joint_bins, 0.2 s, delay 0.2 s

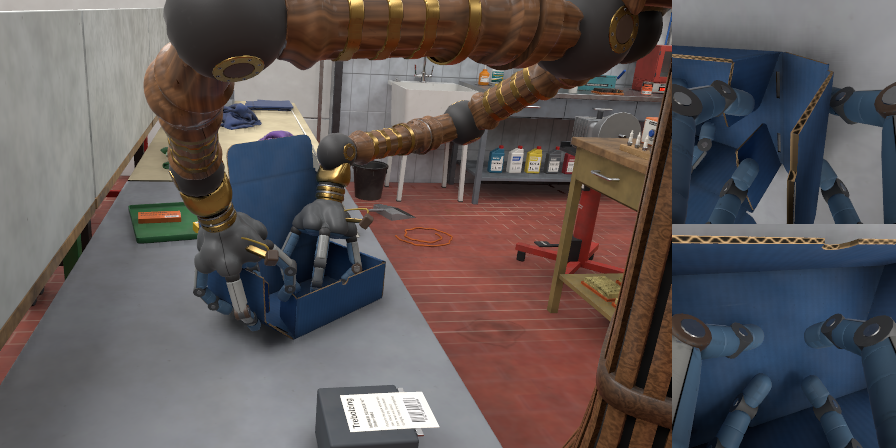R joints 33 59 -101 104 70 -68 42, 531 92 26, -11 39 -91, 87 48 10, 59, tips 0 -40 179, 39 0 178, 0 39 178, -31 -1 173. L joints 62 92 -124 109 107 -45 -25, 552 270 65, -9 -41 -91, -55 78 -30, 89, tips 0 56 179, 51 1 178, 0 -52 178, -54 0 179. Torso joints 381. Base. Camera -50 1076 558, 46 -83 -33, -86 -50 6

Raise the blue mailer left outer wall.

128 128 128 128 128 128 128 80 128 128 128 128 128 128 128 128 128 128 128 128 145 121 130 132 137 122 90 111 128 136 131 143 128 132 128 113 132 112 128 132 128 128 128 128
